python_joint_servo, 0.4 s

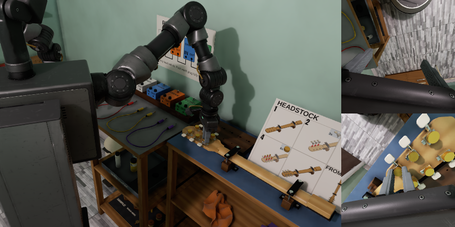R joints -42 132 -76 122 31 3 -158, 123 -629 95, 0 0 -100, 99 -16 0, 18. L joints 129 -14 -128 98 -37 32 -156, 454 -52 211, 0 0 -100, 0 100 0, 110. Torso joints 776. Base. Camera -745 -138 829, 79 -30 -53, -33 -94 3
right.servo_j([-0.738, 2.304, -1.323, 2.136, 0.543, 0.050, -2.763])
right.gripper.move(0.018)
left.servo_j([2.260, -0.248, -2.235, 1.710, -0.646, 0.556, -2.718])
left.gripper.move(0.110)
torso.move(0.776)
base.move(0.000, 0.000, 0.000)

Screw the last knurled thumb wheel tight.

right.servo_j([-0.717, 2.300, -1.320, 2.137, 0.518, 0.046, -2.547])
right.gripper.move(0.014)
